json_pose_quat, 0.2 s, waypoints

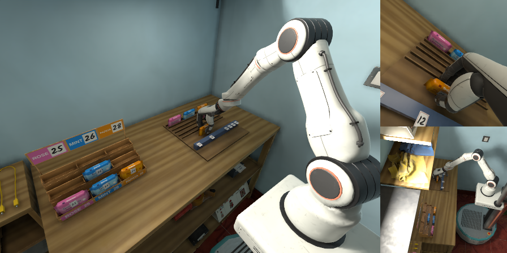R 697 -120 853, 0 0 -100, 99 11 0, 18, tips 21 41 177, 34 80 178, 9 80 178, -14 57 88, -30 56 79. Base. Camera 56 459 1493, 65 -48 -59, -57 -82 4
{"arm": {"position": [0.697, -0.120, 0.853], "rotation": [0.001, 0.668, 0.745, 0.001], "gripper": 0.018, "thumb": [0.021, 0.041, 0.177], "index": [0.034, 0.080, 0.178], "middle": [0.009, 0.080, 0.178], "ring": [-0.014, 0.057, 0.088], "little": [-0.030, 0.056, 0.079]}, "base": [0.000, 0.000, 0.000]}

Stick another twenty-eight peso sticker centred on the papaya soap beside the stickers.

{"arm": {"position": [0.697, -0.120, 0.852], "gripper": 0.003, "thumb": [0.022, 0.053, 0.174], "index": [0.033, 0.075, 0.177], "middle": [0.008, 0.075, 0.176], "ring": [-0.014, 0.058, 0.084], "little": [-0.029, 0.057, 0.076]}}
